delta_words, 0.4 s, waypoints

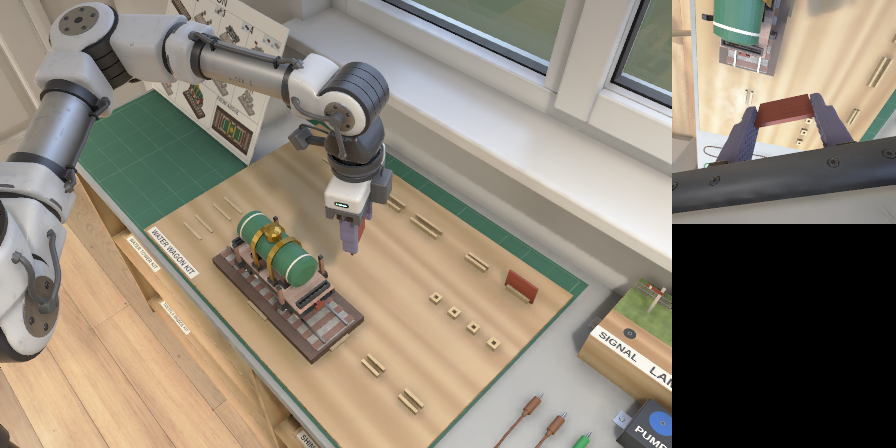R 2 601 516, 0 100 1, 34 -1 94, 55. Base. Camera 817, -4 75 66, 100 5 0

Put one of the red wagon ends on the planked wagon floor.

R left 57 down 15 near 22 cw 18 close 3 B500500500
